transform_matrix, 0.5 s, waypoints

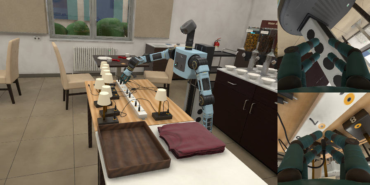R 570 -186 892, 35 -25 -90, 73 67 10, 4, tips 18 -10 131, 19 10 131, -19 11 131, -19 -11 131. L -26 224 473, -10 -77 -63, 66 -53 53, 17, tips 19 17 131, 19 -17 131, -19 -16 131, -19 17 131. Base. Camera 966 1540 1465, -29 -89 -36, -96 28 7
right matrix: -0.582 0.732 0.354 0.570 0.694 0.674 -0.253 -0.186 -0.423 0.098 -0.901 0.892; gripper: 0.004; thumb: 0.018 -0.010 0.131; index: 0.019 0.010 0.131; middle: -0.019 0.011 0.131; ring: -0.019 -0.011 0.131
left matrix: 0.741 0.664 -0.100 -0.026 0.367 -0.526 -0.767 0.224 -0.562 0.532 -0.633 0.473; gripper: 0.017; thumb: 0.019 0.017 0.131; index: 0.019 -0.017 0.131; middle: -0.019 -0.016 0.131; ring: -0.019 0.017 0.131
base: 0.000 0.000 0.000

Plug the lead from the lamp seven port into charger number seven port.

right matrix: -0.587 0.733 0.345 0.560 0.670 0.678 -0.302 -0.175 -0.455 0.054 -0.889 0.866; gripper: 0.003; middle: -0.019 -0.010 0.122; ring: -0.019 0.013 0.118
left gripper: 0.018; thumb: 0.019 0.016 0.131; middle: -0.019 -0.017 0.131
